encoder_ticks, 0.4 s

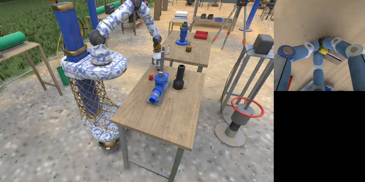R joints -54 52 -6 101 6 24 38, 384 355 737, 7 1 -100, 99 11 7, 10, tips 0 -9 147, 14 7 147, -14 5 146. Torso joints 517. Base. Camera 711 -794 1433, -33 70 -64, 91 41 -2
1435,2636,1975,3201,2112,2322,2485,10,0,-9,147,14,7,147,-14,5,146,517,0,0,2048

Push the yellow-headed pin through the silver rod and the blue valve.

1436,2637,1976,3201,2112,2321,2483,0,0,-3,144,4,2,143,-7,4,143,517,0,0,2048
